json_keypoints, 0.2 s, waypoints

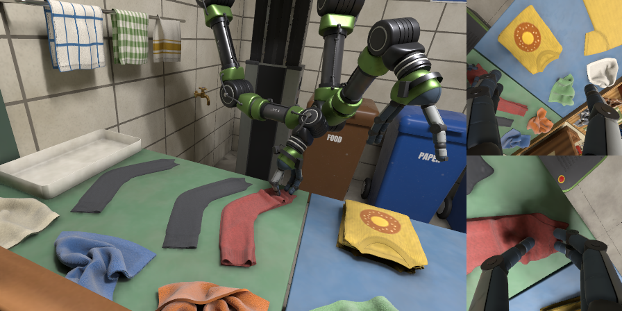R 362 191 819, 0 0 -100, -81 59 0, 29, tips 0 -24 145, 12 23 146, -12 22 147. L 483 435 1082, 12 12 -98, 71 69 17, 126, tips 0 75 145, 12 -74 147, -12 -74 147. Base. Camera 1111 264 1273, -86 -29 -43, -36 93 8
{"right": {"points": [362.2, 191.4, 939.4, 382.1, 176.4, 819.5, 342.6, 205.5, 819.3], "thumb": [0.0, -23.7, 145.1], "index": [11.5, 22.6, 146.5], "middle": [-11.5, 22.5, 146.6]}, "left": {"points": [468.7, 420.4, 1200.2, 535.1, 485.0, 1094.7, 431.7, 384.9, 1069.4], "thumb": [0.0, 75.2, 145.4], "index": [11.5, -74.1, 146.5], "middle": [-11.5, -74.1, 146.5]}, "base": [0.0, 0.0, 0.000]}

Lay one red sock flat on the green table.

{"right": {"points": [362.7, 191.2, 938.5, 379.2, 178.7, 818.5, 346.1, 203.0, 818.5], "thumb": [0.0, -19.7, 145.2], "index": [11.5, 17.6, 146.5], "middle": [-11.5, 17.5, 146.6]}, "left": {"points": [469.0, 420.3, 1200.1, 535.4, 485.0, 1094.5, 432.0, 384.8, 1069.3]}, "base": [0.1, 0.0, 0.000]}
